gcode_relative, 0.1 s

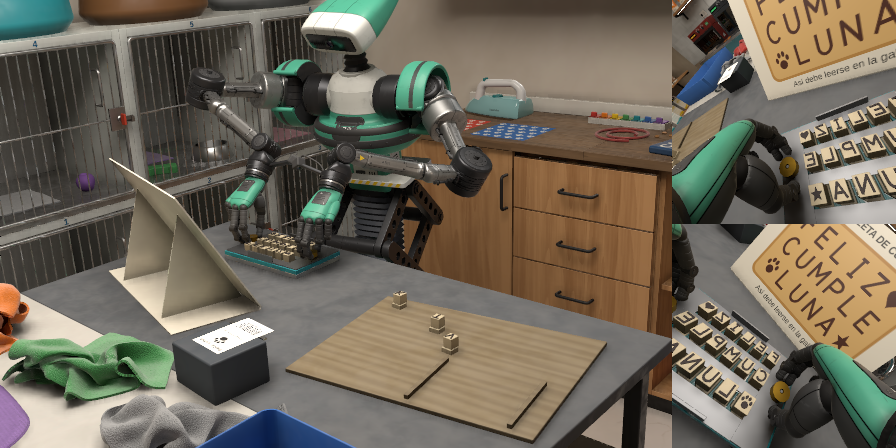R 563 -18 42, 4 6 -100, 100 -8 3, 35, tips 14 22 124, 24 71 125, 6 72 125, -10 41 62, -22 40 56. L 597 176 45, 5 -7 -100, -100 -7 -4, 35, tips 15 -23 124, 24 -73 125, 6 -73 125, -10 -40 64, -22 -40 57. Base. Camera 2006 1132 667, -80 -51 -32, -52 85 -6

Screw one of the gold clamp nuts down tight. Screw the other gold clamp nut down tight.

T1 G91 G1 X-0.3 Y-0.2 Z-0.4 A-0.1 B0.1 C8.6 S17.9
T1 M100 (thumb) 0.1 4.7 0.0
T1 M100 (index) 0.0 -3.7 0.0
T1 M100 (middle) -0.8 -5.8 0.2
T2 G91 G1 X-0.1 Y-0.7 Z0.5 A-0.1 B0.0 C8.4 S19.6
T2 M100 (thumb) -0.1 -4.6 0.0
T2 M100 (index) 0.8 5.7 0.2
T2 M100 (middle) -0.2 5.4 -0.5
